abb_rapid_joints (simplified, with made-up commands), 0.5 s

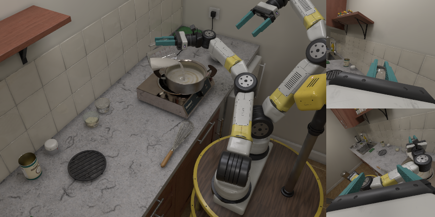R joints -23 -30 -55 82 28 110 111, 263 -351 515, 42 74 -53, 80 -58 -16, 110. L joints -81 79 -87 51 -16 66 80, 671 -245 391, 80 61 3, 61 -80 0, 22. Camera -74 961 1205, 38 -64 -67, -86 -51 -1
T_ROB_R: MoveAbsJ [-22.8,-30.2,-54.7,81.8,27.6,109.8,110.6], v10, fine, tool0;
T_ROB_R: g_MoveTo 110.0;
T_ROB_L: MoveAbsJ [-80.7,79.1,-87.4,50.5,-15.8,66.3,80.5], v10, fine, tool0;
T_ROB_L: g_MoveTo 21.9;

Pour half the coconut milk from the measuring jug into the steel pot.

T_ROB_L: MoveAbsJ [-81.3,78.2,-83.9,51.6,-21.5,66.4,83.6], v30, fine, tool0;
T_ROB_L: g_MoveTo 0.0;
